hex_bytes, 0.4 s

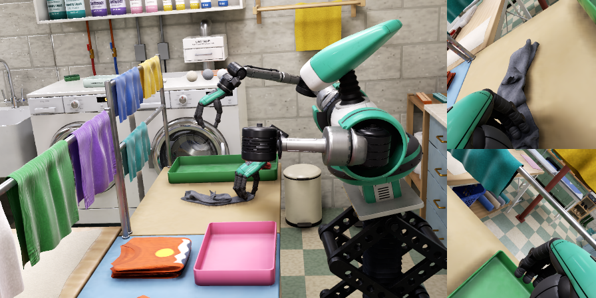R -88 466 1873, -8 100 -2, -99 -8 -14, 31, tips 15 24 124, 21 70 125, 4 70 126, -13 70 122, -28 72 110. L 32 660 1644, -2 100 0, 97 2 25, 18, tips 15 -29 124, 21 -62 125, 4 -62 125, -13 -62 122, -28 -64 109. Base. Camera 675, -2 29 96, 100 8 0

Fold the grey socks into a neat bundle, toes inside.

800800800800800800AE18008008008008008008008008008008008008008008008027D5804800800800F078057CF8017FF8478068008447FE800852801802853800800800800
